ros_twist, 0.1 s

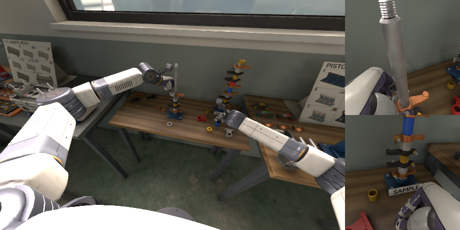R 656 -150 50, 30 40 -87, 81 -59 0, 0, tips 15 38 125, 17 49 125, 6 44 72, -10 40 64, -21 39 58. L 686 121 181, -2 -50 -87, -100 4 0, 13, tips 14 -27 124, 15 -66 125, 7 -45 62, -11 -43 56, -22 -42 51. Base. Head 12 46. Camera 129 17 582, 68 15 -72, 21 -98 0

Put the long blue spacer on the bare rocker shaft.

right_twist: {linear: {x: 0.000, y: 0.000, z: 0.000}, angular: {x: 0.00, y: 0.00, z: 0.00}}
right_gripper: {position: 0.000}
right_thumb: {thumb_x: 0.000, thumb_y: 0.000, thumb_z: 0.000}
right_index: {index_x: 0.000, index_y: 0.000, index_z: 0.000}
right_middle: {middle_x: 0.000, middle_y: 0.000, middle_z: 0.000}
right_ring: {ring_x: 0.000, ring_y: 0.000, ring_z: 0.000}
right_little: {little_x: 0.000, little_y: 0.000, little_z: 0.000}
left_twist: {linear: {x: 0.000, y: 0.000, z: -0.055}, angular: {x: 0.00, y: 0.00, z: 0.00}}
left_gripper: {position: 0.000}
left_thumb: {thumb_x: 0.000, thumb_y: 0.031, thumb_z: 0.015}
left_index: {index_x: -0.004, index_y: -0.036, index_z: 0.014}
left_middle: {middle_x: 0.000, middle_y: 0.000, middle_z: 0.000}
left_ring: {ring_x: 0.000, ring_y: 0.000, ring_z: 0.000}
left_little: {little_x: 0.000, little_y: 0.000, little_z: 0.000}
cmd_vel: {linear: {x: 0.000, y: 0.000}, angular: {z: 0.00}}
head: {pan: 0.00, tilt: 0.00}
